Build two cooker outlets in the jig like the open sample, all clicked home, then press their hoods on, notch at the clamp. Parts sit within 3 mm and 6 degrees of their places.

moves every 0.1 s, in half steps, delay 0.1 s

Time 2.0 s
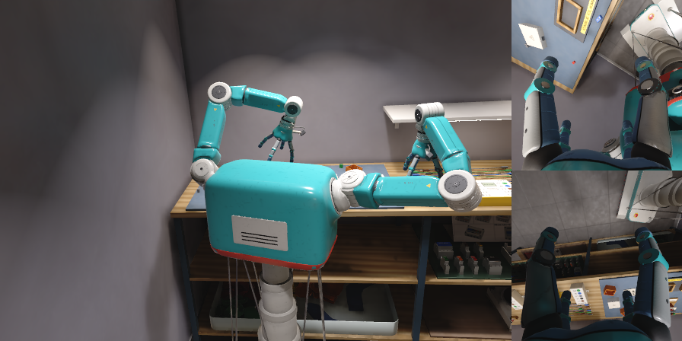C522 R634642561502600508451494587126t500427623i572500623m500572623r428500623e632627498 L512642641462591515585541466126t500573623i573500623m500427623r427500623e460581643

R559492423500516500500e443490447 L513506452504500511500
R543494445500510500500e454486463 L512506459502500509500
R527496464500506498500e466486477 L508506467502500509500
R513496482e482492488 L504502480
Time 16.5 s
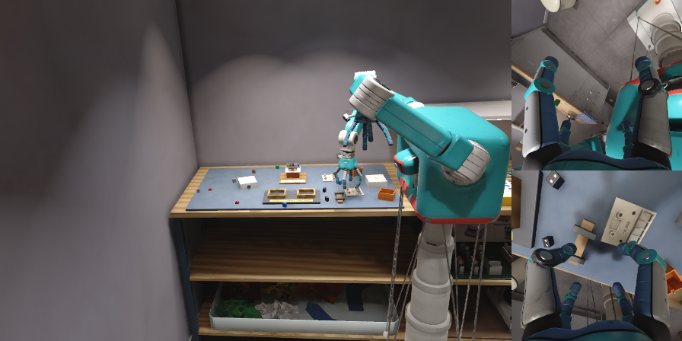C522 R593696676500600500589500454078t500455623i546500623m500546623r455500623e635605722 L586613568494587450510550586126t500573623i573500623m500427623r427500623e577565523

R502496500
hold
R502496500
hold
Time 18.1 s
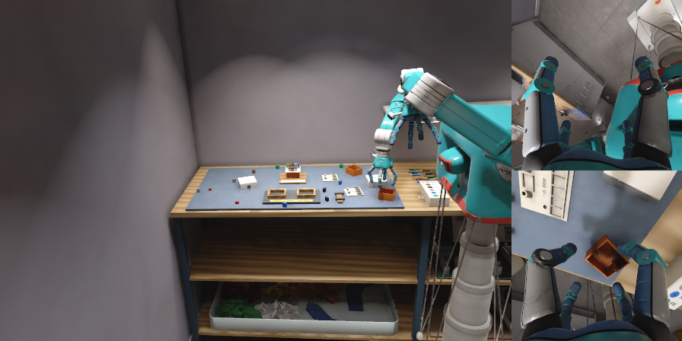C522 R633695672500600500589500454078t500455623i546500623m500546623r455500623e673605718 L626613564494587450510550586126t500573623i573500623m500427623r427500623e614565519

B484499502
hold
hold
hold
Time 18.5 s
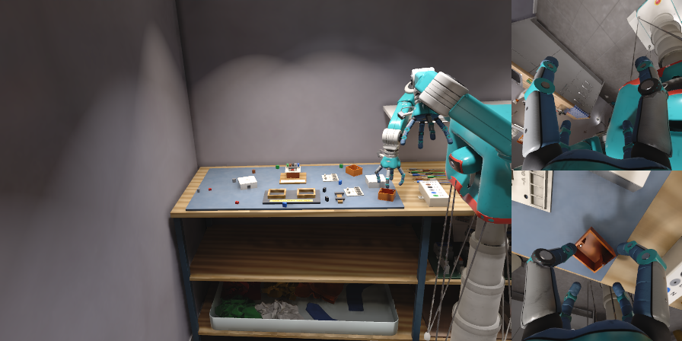C522 R638695671500600500589500454078t500455623i546500623m500546623r455500623e681605717 L632613563494587450510550586126t500573623i573500623m500427623r427500623e622565518

hold
hold
hold
hold
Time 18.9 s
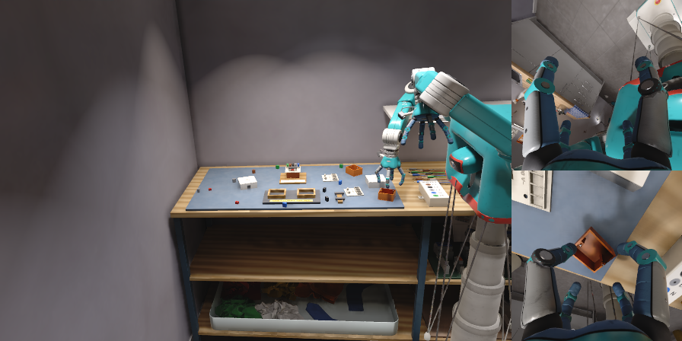C522 R639695671500600500589500454078t500455623i546500623m500546623r455500623e681605716 L632613563494587450510550586126t500573623i573500623m500427623r427500623e623565518

hold
hold
B500500500
hold
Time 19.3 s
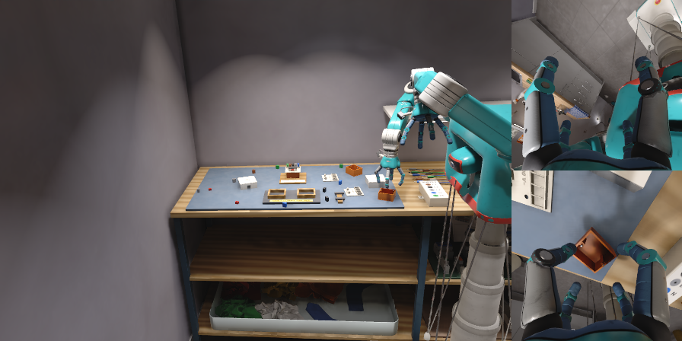C522 R639695671500600500589500454078t500455623i546500623m500546623r455500623e680605717 L632613563494587450510550586126t500573623i573500623m500427623r427500623e623565518

hold
hold
hold
R494514501
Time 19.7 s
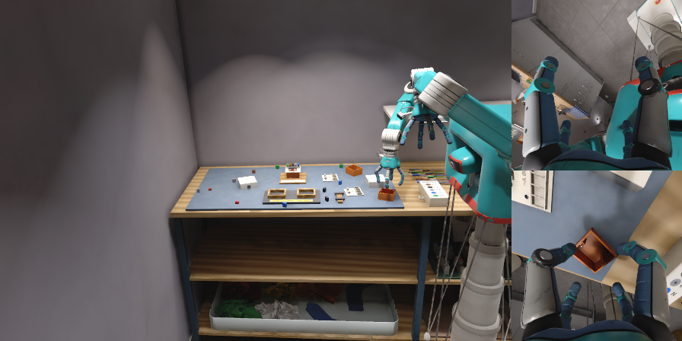C522 R638695671500600500589500454078t500455623i546500623m500546623r455500623e680605717 L632613563494587450510550586126t500573623i573500623m500427623r427500623e623565518

R487530504
R491542502
R498544500
R500536500
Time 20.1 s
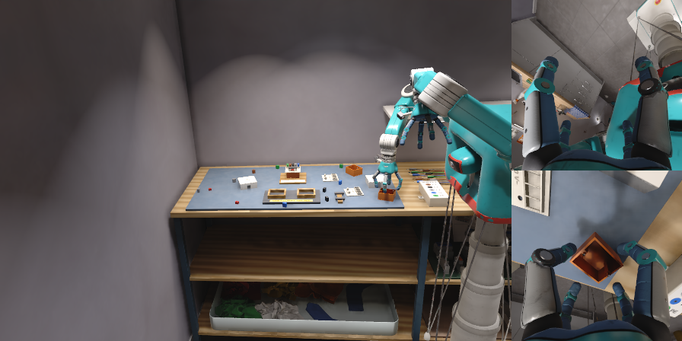C522 R636703671500600500589500455078t500455623i546500623m500546623r455500623e677609716 L632613563494587450510550586126t500573623i573500623m500427623r427500623e623565518

R502526500t500504500i496500500m500496500r504500500
R502514500t500505500i495500500m500495500r505500500
Rt500505500
R500498498t500505500i495500500m500495500r505500500
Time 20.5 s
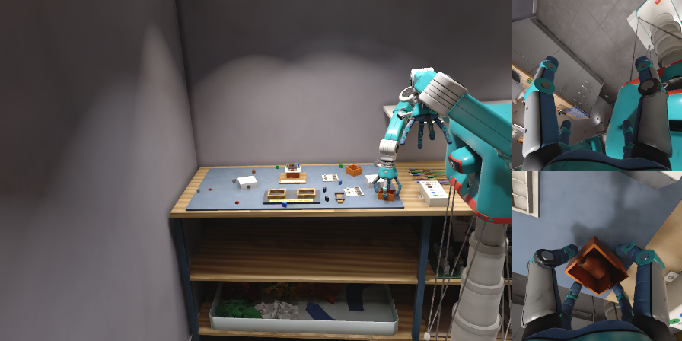C522 R637708671500600500589500454071t500458623i542500623m500543623r458500623e675613716 L632613563494587450510550586126t500573623i573500623m500427623r427500623e623565518

Rt500505500i495500500m500495500r505500500
Rt500505500i495500500m500495500r505500500
Rt500500499i495500500m500499500r505500500
Ri495500500r505500500
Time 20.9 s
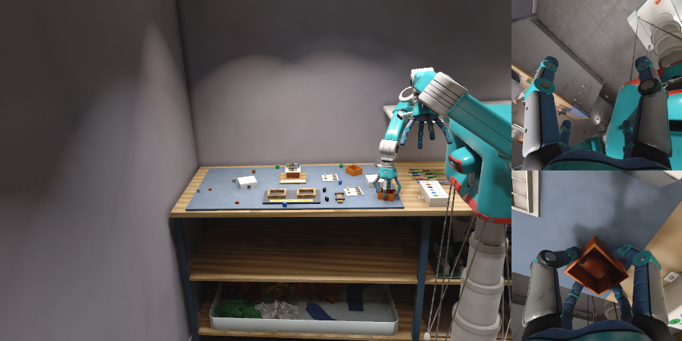C522 R636708671500600500589500454065t500462624i537500623m500540623r463500623e675613716 L632613563494587450510550586126t500573623i573500623m500427623r427500623e623565518

Ri495500500r506500500
Ri495500500r506500500
Rt500503500i495500499m500495499r505500499
Rt500510498i486500495m500484496r514500495
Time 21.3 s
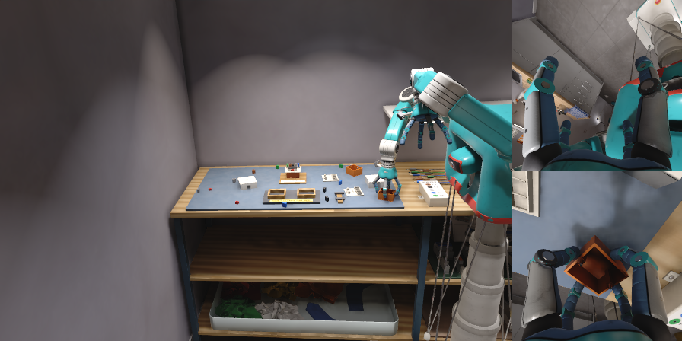C522 R636708671500600500589500454067t500460623i534500624m500540623r466500624e675613716 L632613563494587450510550586126t500573623i573500623m500427623r427500623e623565518

Rt500517496i476500491m500475493r524500491
R502494500t500518495i474500490m500474492r526500489
R502480500
R496460501498496500500r525500490
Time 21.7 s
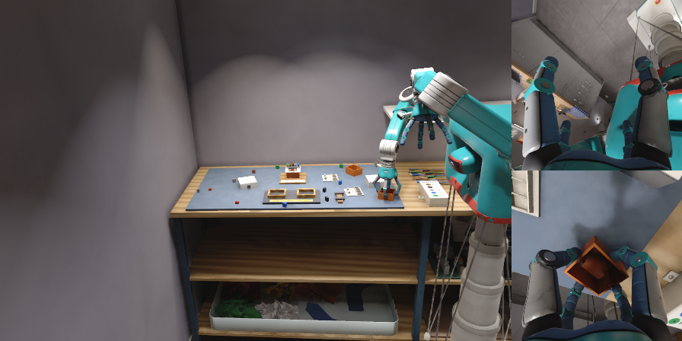C522 R637707671500600500589500454062t500462623i533500623m500538623r467500623e675613716 L632613563494587450510550586126t500573623i573500623m500427623r427500623e623565518

R478440508500488500500
R456430516500478500500
R428448525500470500500
R409474530500466500500e462496487
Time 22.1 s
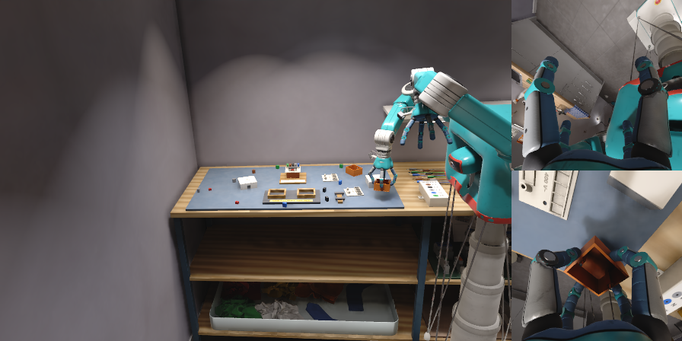C522 R630695674500600500594500465062t500463622i533500623m500538623r467500623e677607716 L632613563494587450510550586126t500573623i573500623m500427623r427500623e623565518

R407494530500470500500e450508483
R420500528500474500500e456514484
R441502522500482500500e464514485
R463500513e477506490
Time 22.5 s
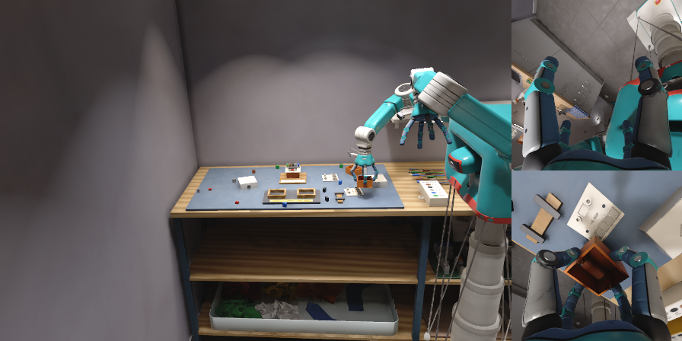C522 R611694680501600500599499486062t500463622i533500623m500538623r467500623e668608713 L632613563494587450510550586126t500573623i573500623m500427623r427500623e623565518

R482498507500496502500
hold
hold
hold
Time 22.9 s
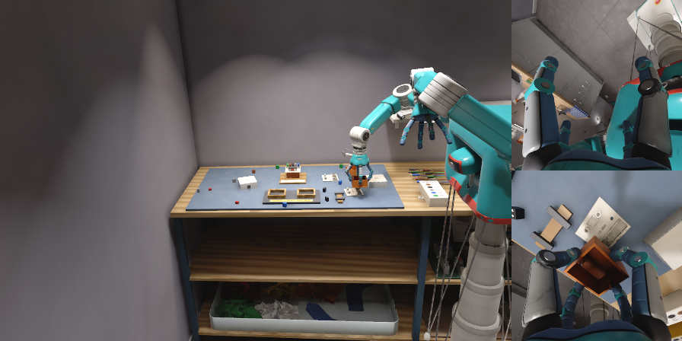C522 R607694682500600499599500488062t500463622i533500623m500538623r467500623e665609711 L632613563494587450510550586126t500573623i573500623m500427623r427500623e623565518

hold
hold
R502498498
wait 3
B503500500
